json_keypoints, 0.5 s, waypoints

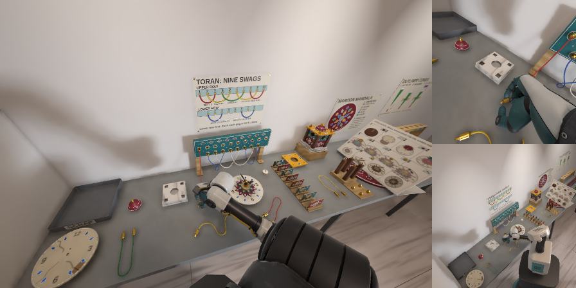R 400 -295 82, 0 33 -94, 96 -25 -8, 12, tips 17 28 107, 18 66 108, 6 43 74, -10 40 66, -21 39 60. Base. Head -45 35. Camera 55 -67 717, 58 -58 -58, -71 -71 0
{"arm": {"points": [399.9, -334.8, 195.0, 385.0, -290.9, 83.2, 415.7, -298.8, 80.5], "thumb": [17.2, 27.9, 106.6], "index": [17.8, 66.0, 107.8], "middle": [6.4, 43.3, 73.8], "ring": [-9.8, 40.4, 66.0], "little": [-21.4, 39.3, 59.8]}, "base": [0.0, 0.0, 0.000], "head": [-0.784, 0.610]}

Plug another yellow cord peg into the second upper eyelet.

{"arm": {"points": [342.6, -280.9, 142.8, 309.9, -241.1, 33.2, 339.8, -229.3, 33.3], "thumb": [17.1, 27.9, 106.7], "index": [17.5, 65.5, 107.7], "middle": [6.4, 43.3, 73.9], "ring": [-9.9, 40.7, 65.3], "little": [-21.2, 39.0, 59.4]}}
